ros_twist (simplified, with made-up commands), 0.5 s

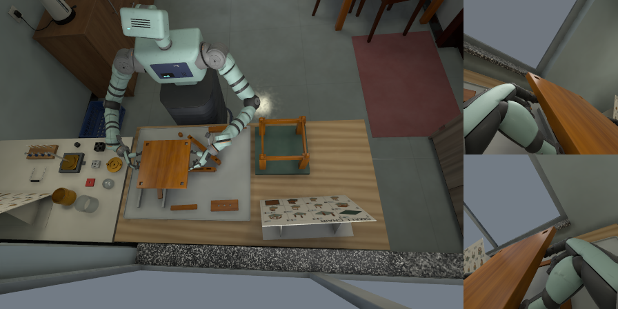R 548 -152 929, 1 98 -22, 100 -1 0, 60, tips 14 -10 102, 13 88 104, 5 37 62. L 548 87 929, 2 -98 -21, -100 -2 0, 57, tips 15 7 103, 14 -88 104, 5 -37 63. Base. Camera 947 444 2007, -37 -12 -92, -3 99 -12

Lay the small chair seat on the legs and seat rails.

right_twist: {linear: {x: -0.141, y: 0.109, z: 0.071}, angular: {x: 0.00, y: 0.00, z: 0.00}}
right_gripper: {position: 0.054}
right_thumb: {thumb_x: 0.000, thumb_y: 0.002, thumb_z: 0.001}
right_index: {index_x: 0.000, index_y: -0.014, index_z: 0.005}
right_middle: {middle_x: 0.000, middle_y: 0.000, middle_z: 0.000}
left_twist: {linear: {x: -0.140, y: 0.108, z: 0.072}, angular: {x: 0.00, y: 0.00, z: 0.00}}
left_gripper: {position: 0.057}
left_thumb: {thumb_x: -0.004, thumb_y: -0.001, thumb_z: 0.000}
left_index: {index_x: 0.000, index_y: 0.000, index_z: 0.000}
left_middle: {middle_x: 0.000, middle_y: 0.000, middle_z: 0.000}
cmd_vel: {linear: {x: 0.000, y: 0.000}, angular: {z: 0.000}}
